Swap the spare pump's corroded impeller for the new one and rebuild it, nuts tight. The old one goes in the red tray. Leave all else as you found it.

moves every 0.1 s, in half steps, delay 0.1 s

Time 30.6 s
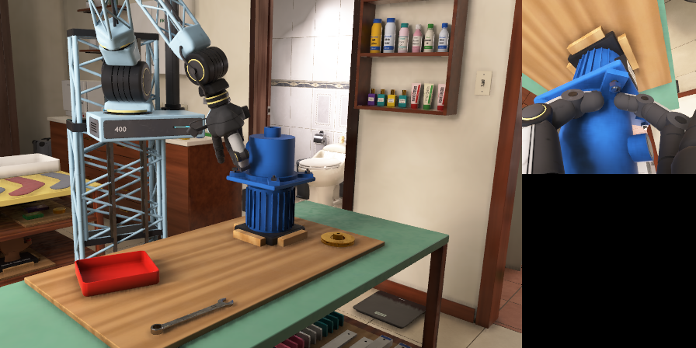C512 R484563562533594510473500596012t500481658i530625657m500517660r470625657e388413583

R464502482t500499500
R470502497m500495498
R482500526m500492497
R502498536
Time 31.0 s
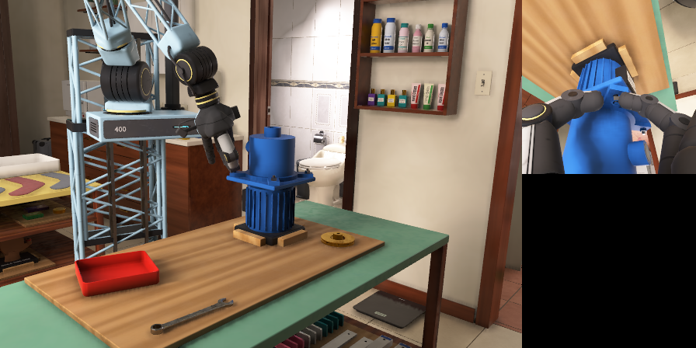C512 R477563560533594510473500596016t500481658i530625657m500520661r470625657e382413583

R519500526m500499500
R532502519
R533500521t500503499m500501501
R526494518
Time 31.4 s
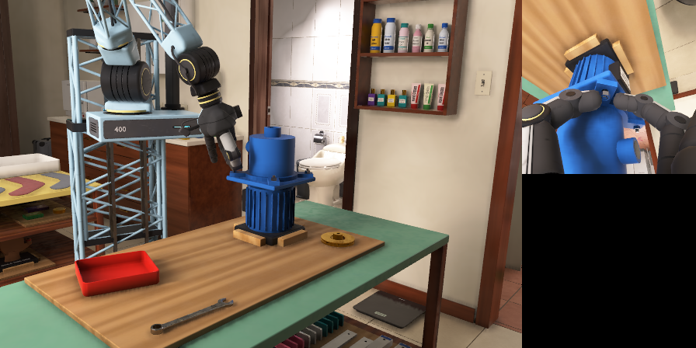C512 R480563565533594509473500596014t500478659i530625657m500516660r470625657e385411585

R519488506
R512488499
hold
R500498500
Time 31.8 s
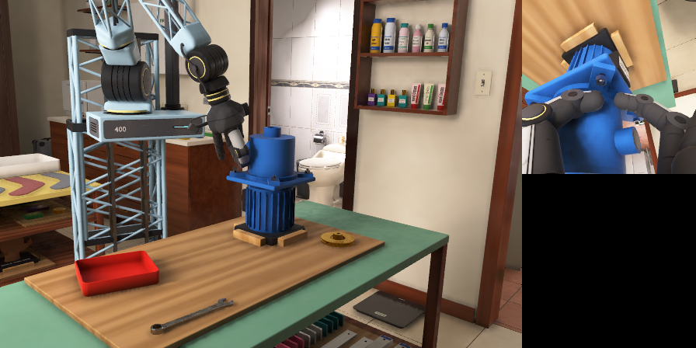C512 R485561567533594509473500596012t500481658i530625657m500516660r470625657e388411586

Rt500499500
hold
hold
R498500497500498503500t500498500m500503500
R492502493498496507500t500495500m500506500
